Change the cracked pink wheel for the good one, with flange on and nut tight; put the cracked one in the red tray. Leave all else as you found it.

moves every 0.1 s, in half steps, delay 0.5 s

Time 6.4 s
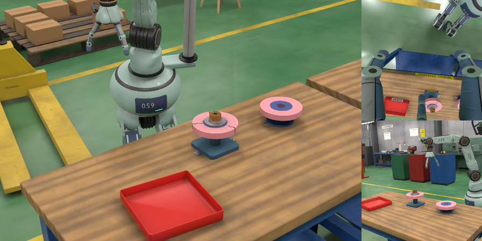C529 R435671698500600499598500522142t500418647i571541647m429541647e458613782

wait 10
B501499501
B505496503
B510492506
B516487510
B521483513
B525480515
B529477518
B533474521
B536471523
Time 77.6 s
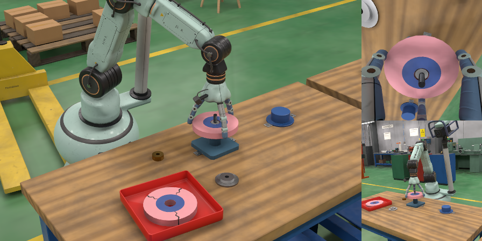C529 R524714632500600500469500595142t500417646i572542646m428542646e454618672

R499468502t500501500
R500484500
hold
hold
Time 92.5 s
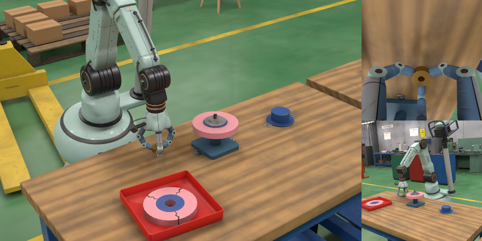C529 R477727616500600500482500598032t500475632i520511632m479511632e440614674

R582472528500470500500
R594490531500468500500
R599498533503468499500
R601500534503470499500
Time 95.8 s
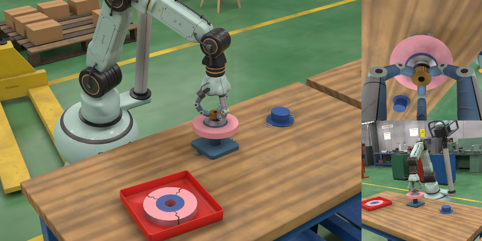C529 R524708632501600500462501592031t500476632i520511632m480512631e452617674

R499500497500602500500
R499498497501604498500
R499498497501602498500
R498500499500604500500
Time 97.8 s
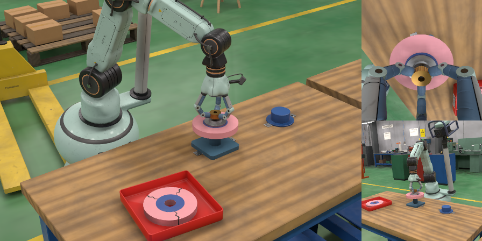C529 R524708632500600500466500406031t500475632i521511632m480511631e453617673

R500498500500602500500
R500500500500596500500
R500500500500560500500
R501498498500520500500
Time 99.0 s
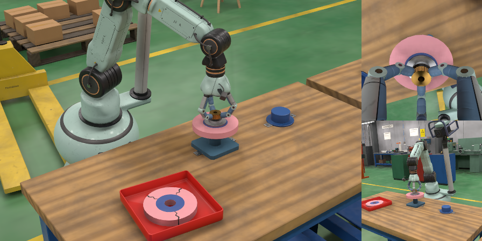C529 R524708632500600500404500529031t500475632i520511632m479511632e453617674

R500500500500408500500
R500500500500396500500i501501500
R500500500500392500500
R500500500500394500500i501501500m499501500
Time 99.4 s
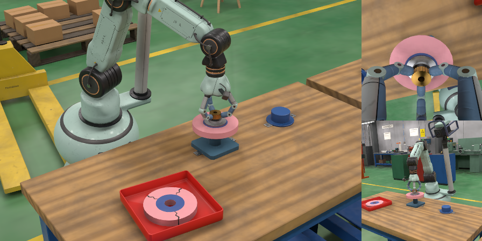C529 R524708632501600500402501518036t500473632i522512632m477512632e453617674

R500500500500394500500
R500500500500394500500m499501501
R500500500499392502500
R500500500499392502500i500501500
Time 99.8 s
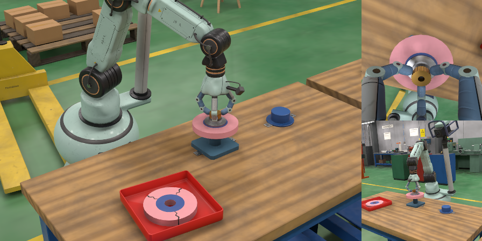C529 R524708632501600500413500451039t500472632i524513632m476513632e453617674

R500500500500396500500
R500500500500392500500
R500500500500394500500
R500500500502394501500
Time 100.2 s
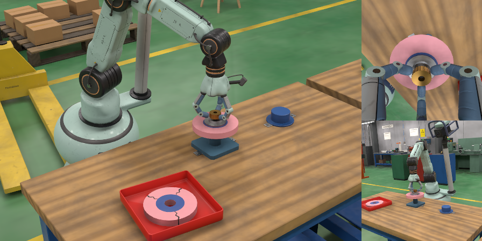C529 R524708632501600500476500403041t500472632i524514632m475514632e453617674

R500500500502394501500
R501500498500394500500
R500500500500396500500
R500500500500394500500
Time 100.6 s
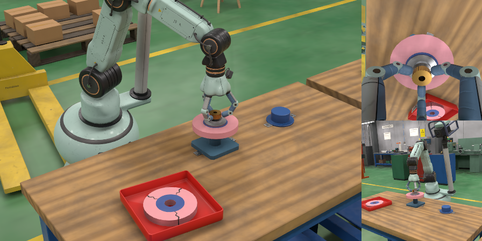C529 R524708632501600499554499416041t500472632i524514632m475514633e453617674

R500500500500394500500
R500500500498394499500
R500498500498392499500
R500498500499394502500
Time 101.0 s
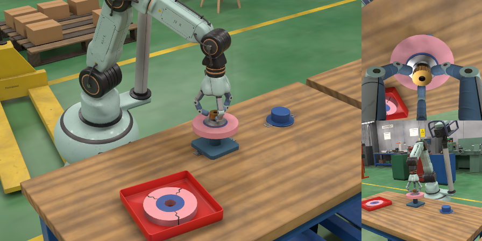C529 R524708632501600500598499480041t500472632i524514632m475514633e453617673

R500500500499394502500
R502502501500392500500
R500500500500396500500
R500500500500392500500
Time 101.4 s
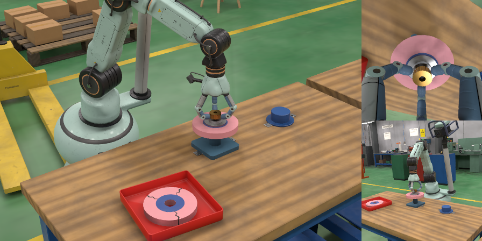C529 R524708632501600500582499558041t500472632i524514632m475514633e453617674

R500500500500392500500
R500500500500394500500
R500498500500400500500
R500500500500438500500
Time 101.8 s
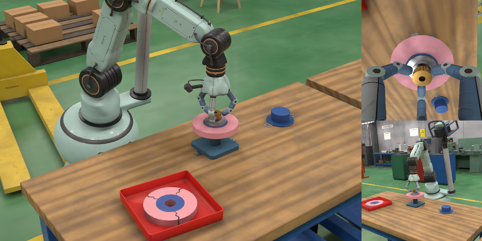C529 R524708632501600500515500599041t500472632i524514632m475514633e453617674

R500500500500478500500
hold
hold
Rt500505501i496497501m505498500
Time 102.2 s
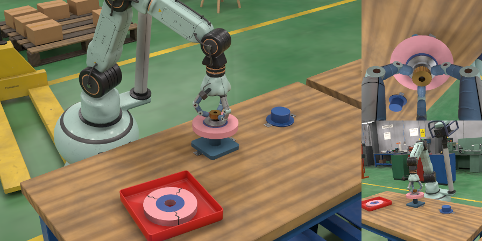C529 R524708632501600500439500580041t500472632i524514632m475514633e453617673

R500500500500504500500
R500500500500508500500i496497500m505498500
R500500500500518500500t500499499i499500499m501499499
R500500500500554500500t500502498i494497497m505497497
R500500500500588500500t500506496i490495494m510493494
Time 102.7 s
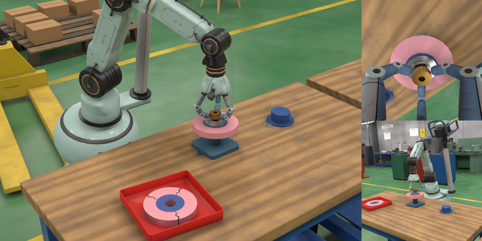C529 R524708632501600500426500567041t500472632i524514632m475514633e453617673

R500500500500604500500t500509495i487493492m513491492
R501500498500610500500
R501500498500610500500
R501500498500610500500m511492493
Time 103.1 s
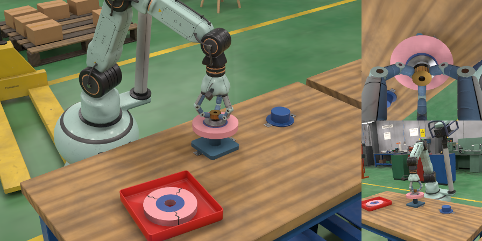C529 R524708632501600500435500576035t500475633i522512633m478513633e453617673

R501500498500608500500
R501500498500608500500
R501500498500608500500
R501500498500608500500
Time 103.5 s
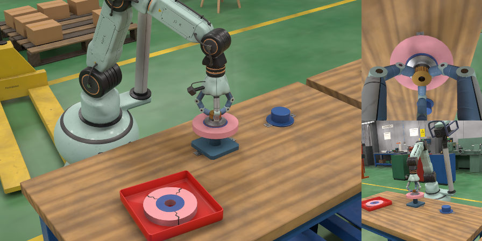C529 R524708632501600500508500600032t500476632i521511632m480513632e453617674

R501500498500608500500
R501500498500610500500
R499500497501610498500
R499500497501610498500
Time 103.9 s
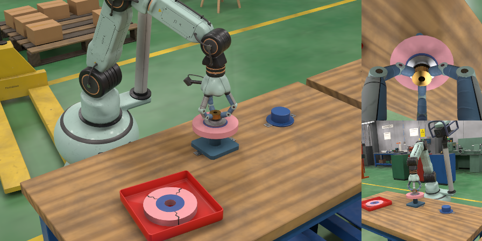C529 R524708632500600499579500561032t500476632i521511632m480513632e453617674

R499500497500608500500
R499500497500610500500
R499500497500610500500t500508496i487495493m510491492
R499500497500610500500
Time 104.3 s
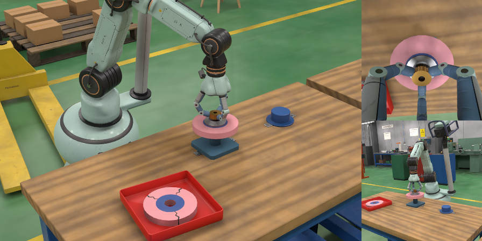C529 R524708632500600500599500484032t500476632i521511632m480512632e453617674

R499500497500608500500
R498500499500610500500
R498500499498610499500
R498500499498610499500
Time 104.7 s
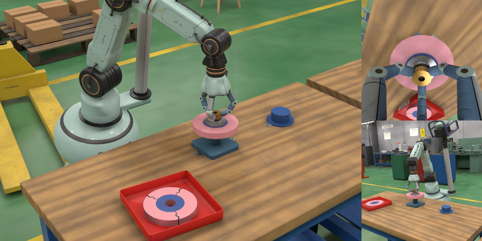C529 R524708632500600500555500417032t500476632i521511632m480512632e453617673

R498498499500608500500
R498498499500608500500
R500500500500610500500
R500500500500610500500
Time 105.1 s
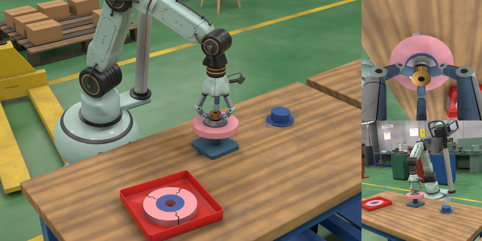C529 R524708632500600500475500403032t500476632i520511632m479511632e453617673

R500498500500610500500i490494494m512493493
R500498500498602499500
R500498500498564499500
R500498500500524500500
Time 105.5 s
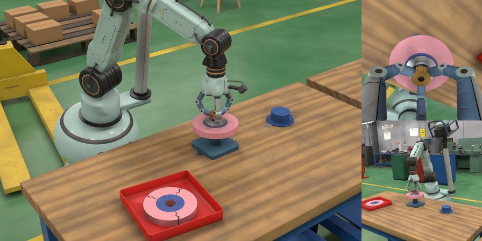C529 R524708632500600500412500452032t500476632i519511632m478511632e453617673

hold
hold
R500500500500496500500t500506497i492495495m509494494
R500500500500492500500t500502499i497498498m503498498
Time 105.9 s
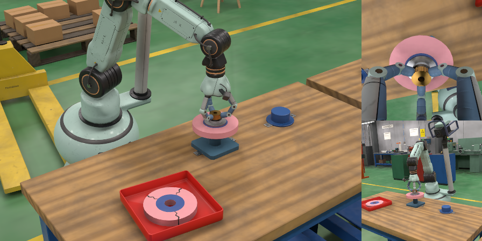C529 R524708632501600499403501525032t500476632i520511632m478511632e453617673

R500498500500480500500t500499500i501500500m499501500
R502498501500462500500t500497500i503501500m498502500
R502500501500434500500t500497500i503501500m498502500
R500500500499408502500
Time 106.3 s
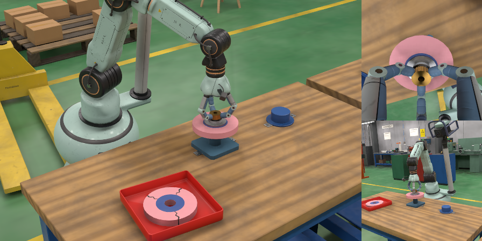C529 R524708632501600500405501530032t500476632i520511632m478511632e453617674

R500500500499396502500
R500502500500392500500i502501500
R500502500500392500500
R498500499500394500500m500501500
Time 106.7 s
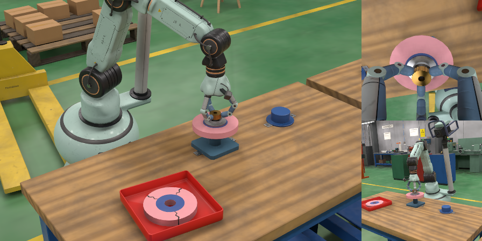C529 R524708632501600500400501507036t500474632i522513632m476512632e453617674

R500500500502394501500
R500500500502394501500
R500500500500392500500
R500500500500394500500
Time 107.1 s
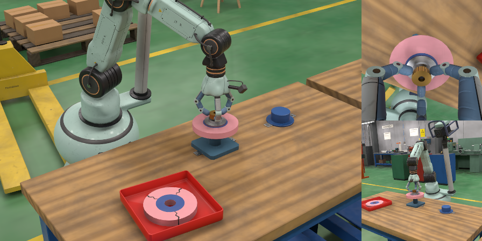C529 R524708632501600499424500435040t500472632i524513632m475513632e453617673

R500500500500392500500
R500500500500396500500
R500500500500394500500t500500501
R500500500500394500500
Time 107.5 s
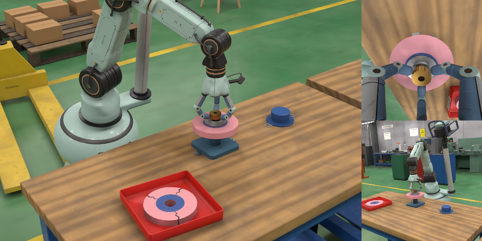C529 R524708632500600500494500400041t500472632i525514632m475514632e453617673

R500500500500392500500
R500500500500394500500
R500500500500392500500
R500500500499396502500
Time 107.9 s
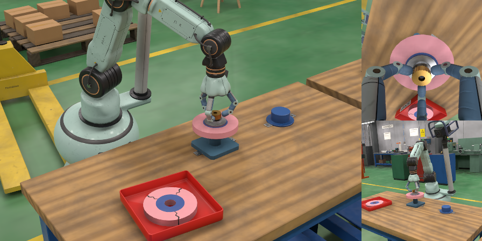C529 R524708632501600500569500427041t500472632i525514632m475514632e453617673

R500500500499396502500
R500500500500394500500
R500500500500394500500
R500500500500392500500
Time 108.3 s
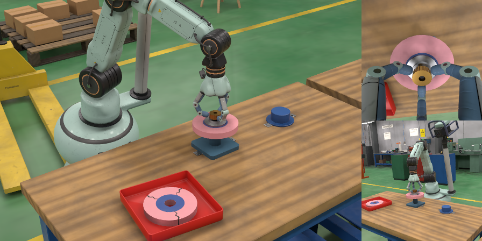C529 R524708632501600500600499500041t500472633i525514632m475514632e453617673

R500500500500394500500
R500500500500394500500
R500500500500392500500
R500500500500394500500
